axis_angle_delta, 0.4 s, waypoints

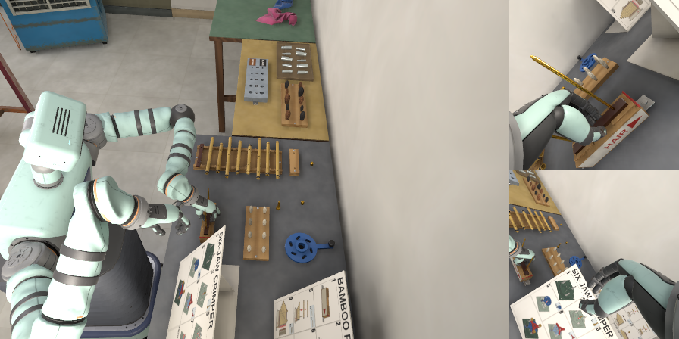R 449 -194 382, 0 0 -100, 97 26 0, 22, tips 13 22 105, 18 56 105, 4 56 105. L 501 25 52, -1 1 -100, -100 5 1, 10, tips 13 -28 104, 18 -50 105, 3 -51 105. Base. Camera 594 -561 1063, 6 62 -78, 100 -3 5

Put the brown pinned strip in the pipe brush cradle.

right position: 0.0 0.0 0.0; gripper: 2.1; thumb: 0.0 0.0 0.0; index: 0.0 0.0 0.0; middle: 0.0 0.0 0.0
left position: 0.0 0.0 0.0; gripper: 1.5; thumb: 0.0 0.3 0.0; index: 0.0 -0.3 0.0; middle: 0.0 -0.2 0.0
base: 0.0 0.0 0.0
